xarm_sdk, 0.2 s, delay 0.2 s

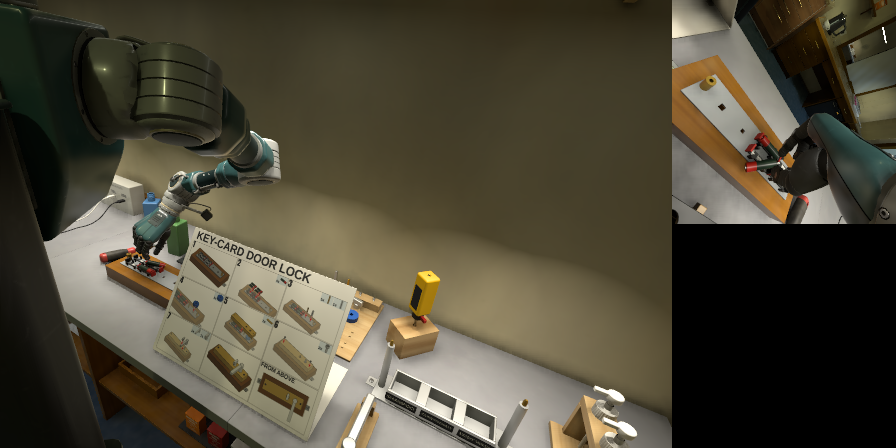R 496 48 95, 21 27 -94, -85 52 -4, 6, tips 15 31 124, 16 61 125, 7 44 74, -10 40 66, -21 39 60. Base. Camera -395 -277 637, 88 -21 -42, -18 -98 11
arm.set_servo_cartesian([496.4, 47.7, 95.0, -177.5, 20.1, -120.6])
arm.set_gripper_position(56)
arm.move_thumb(15.1, 31.3, 123.9)
arm.move_index(15.5, 61.2, 125.3)
arm.move_middle(6.6, 44.1, 74.2)
arm.move_ring(-9.6, 40.0, 65.8)
arm.move_little(-21.3, 39.3, 59.9)
base.move(0.0, 0.0, 0.0)

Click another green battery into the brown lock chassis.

arm.set_servo_cartesian([498.8, 57.0, 110.0, -171.8, 16.9, -102.2])
arm.set_gripper_position(24)
arm.move_thumb(15.0, 33.0, 124.0)
arm.move_index(15.8, 59.5, 125.2)
arm.move_middle(6.6, 43.4, 73.4)
arm.move_ring(-10.6, 40.0, 65.8)
arm.move_little(-20.6, 39.6, 59.2)
